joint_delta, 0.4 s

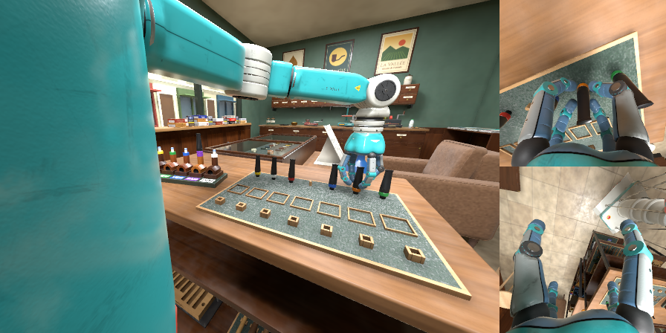R joints 89 83 -53 121 118 -105 -26, 342 -299 1128, 0 1 -100, 0 100 1, 126, tips 0 -73 123, 72 0 123, 0 72 123, -72 0 123. L joints 80 47 -77 66 -88 83 -3, 583 278 904, 0 -1 -100, 80 -60 1, 29, tips 0 21 123, 21 0 123, 0 -21 123, -21 0 123. Torso joints 426. Base. Head 58 16. Camera 126 79 1065, 50 82 -28, 85 -53 0

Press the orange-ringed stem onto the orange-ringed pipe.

L500499500499500500500486t500491500i491500500m500506500r508500500 B500500500
